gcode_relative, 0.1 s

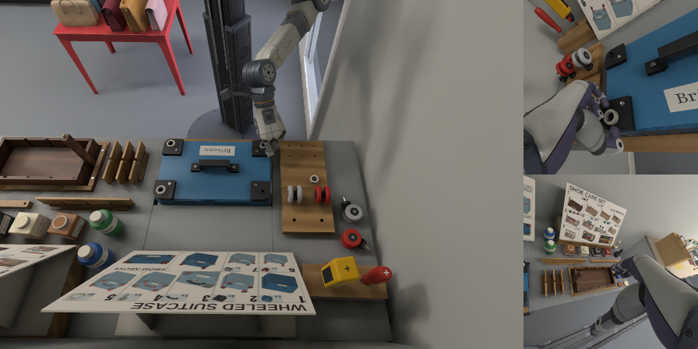R 446 68 466, 0 0 -100, 100 0 0, 96, tips 15 -12 123, 21 106 124, 4 106 125, -13 107 122, -28 104 102. L 231 469 33, 1 -1 -100, -52 -86 0, 23, tips 17 -20 106, 17 -73 108, 6 -44 73, -10 -40 62, -21 -39 58. Base. Camera 618 762 723, -38 -30 -87, -63 78 1

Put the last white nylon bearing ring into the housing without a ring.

T2 G91 G1 X0.0 Y0.0 Z0.5 A0.0 B0.0 C0.0 S22.7
